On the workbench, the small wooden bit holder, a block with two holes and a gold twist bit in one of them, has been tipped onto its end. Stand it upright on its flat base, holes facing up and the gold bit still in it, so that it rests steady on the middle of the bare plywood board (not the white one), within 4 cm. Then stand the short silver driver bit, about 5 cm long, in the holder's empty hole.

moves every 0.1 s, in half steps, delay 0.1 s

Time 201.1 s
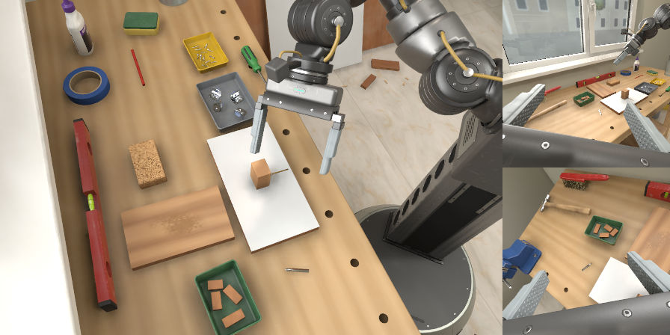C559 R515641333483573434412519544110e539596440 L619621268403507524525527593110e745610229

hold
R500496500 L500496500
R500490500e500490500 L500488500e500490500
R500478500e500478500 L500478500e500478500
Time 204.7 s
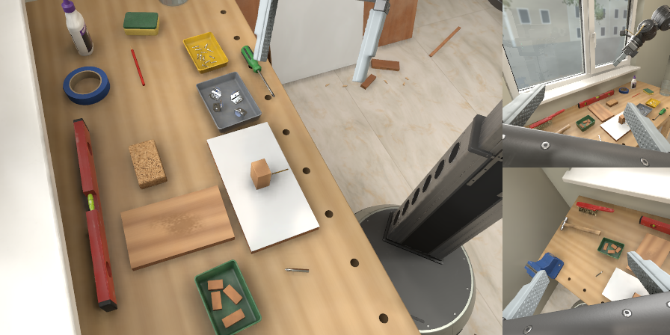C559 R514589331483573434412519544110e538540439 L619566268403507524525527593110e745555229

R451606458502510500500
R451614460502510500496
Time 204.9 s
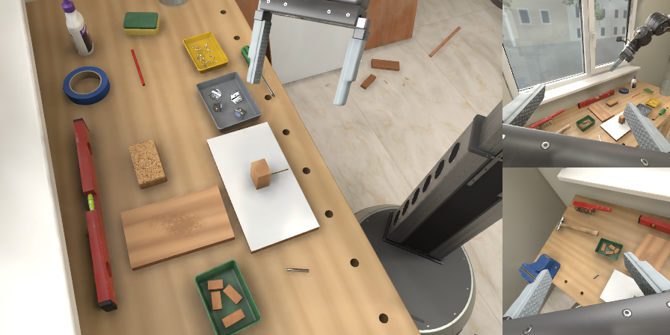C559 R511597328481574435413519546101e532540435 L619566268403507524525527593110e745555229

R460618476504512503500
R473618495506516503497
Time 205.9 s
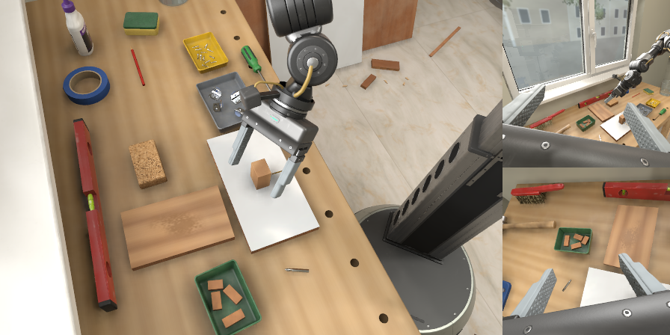C559 R502654332462578451432512572088e510563419 L619566268403507524525527593110e745555229

R531572571508526502500
R522554553506520501500
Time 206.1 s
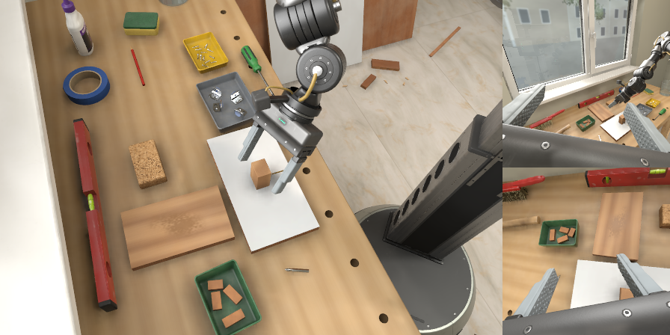C559 R506665342455579459441509580083e508569417 L619566268403507524525527593110e745555229

R516544542506516503500
R515540538504516503500
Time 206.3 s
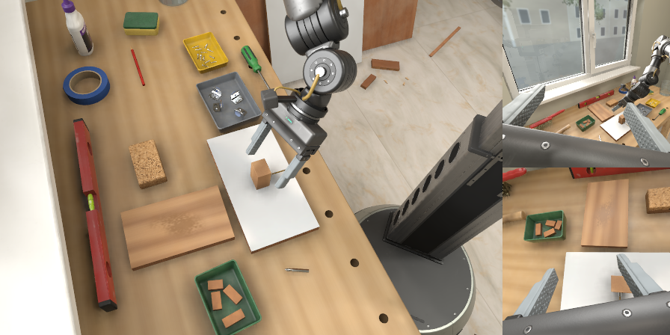C559 R508670347453580463446507584083e506574414 L619566268403507524525527593110e745555229

R514534533504514503500
R509524526502510500497
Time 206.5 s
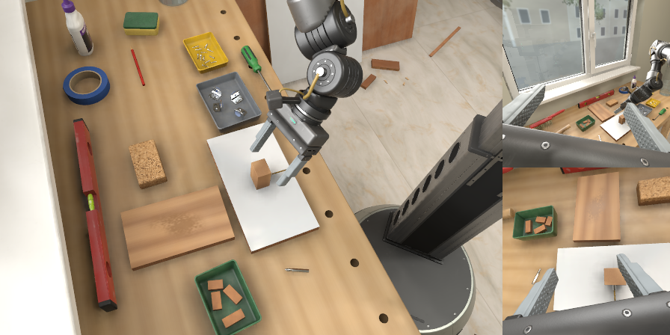C559 R510673349451580466449505586083e505577412 L619566268403507524525527593110e745555229

R505518517502508502497
R501514515502506502497
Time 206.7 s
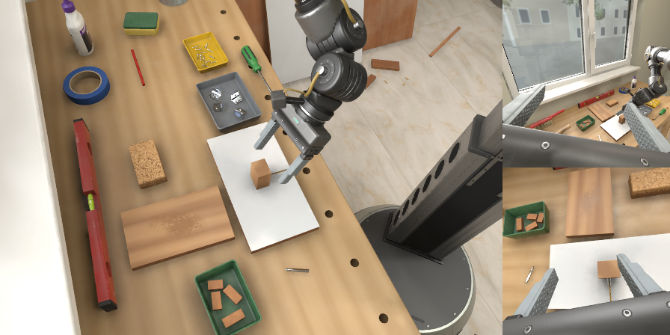C559 R511675352450581469452504588083e503583407 L619566268403507524525527593110e745555229

R506516513502506500500
R502514513502506502500
